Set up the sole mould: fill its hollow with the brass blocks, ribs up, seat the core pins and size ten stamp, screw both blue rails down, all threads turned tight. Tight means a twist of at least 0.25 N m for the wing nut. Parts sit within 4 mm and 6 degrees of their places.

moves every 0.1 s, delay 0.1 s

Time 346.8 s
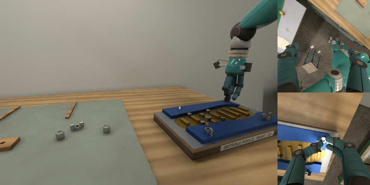C516 R589539375500600501583500555006t500490643i512513646m488513646e602440313 L404437203501600500569500572126t500575645i512426647m488426647e418414140 E454516

hold
Re504504499
hold
R500502500500501500500t500495502
R501502500499496500500t500493502i500503500m500502500e503504500
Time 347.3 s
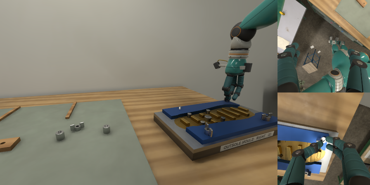C516 R589539375500600501583500555006t500490643i512513646m488513646e605442312 L404437203501600500569500572126t500575645i512426647m488426647e419414140 E454516

R501501500499491500500t500491503i500505501m500504501
R500500500500489500500t500490503i500506501m500505501
R500495500500490500500t500490503i500507501
R501485500500491499500t500492501i500507501
R500477500500493499500t500497500i500505500
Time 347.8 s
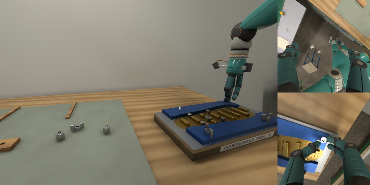C516 R589539375499600500574500568019t500482646i512517646m488518647e605443311 L404437203500600500569500572126t500575645i512426647m488426647e419414140 E454516

R496478499500495500500t500500499i500501500
R490485498500496500500t500501500i500499500
R480493495500494500500t500501500
R468498492500490500500
R453500487499486500500
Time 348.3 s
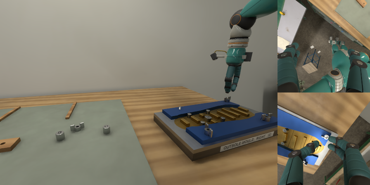C516 R583530373500600501564499577023t500479646i512520647m488518647e605438309 L404437203500600500569500572126t500575645i512426647m488426647e419414140 E454516

R442500483499484500500
R437501482500483500500
R435501482500482500500
R434501482499481501500
R435501481499481501500
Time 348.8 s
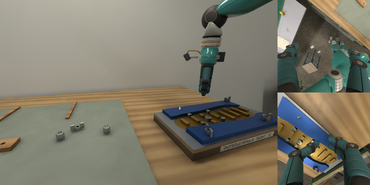C516 R555530365500600501540499592022t500480646i512519647m488518647e604445314 L404437203500600500569500572126t500575645i512426647m488426647e419414140 E454516

R435501481500481500500e479535526
R435500482500482500500
R434500482500482500500
R435500481500481500500
R435501481499481500500
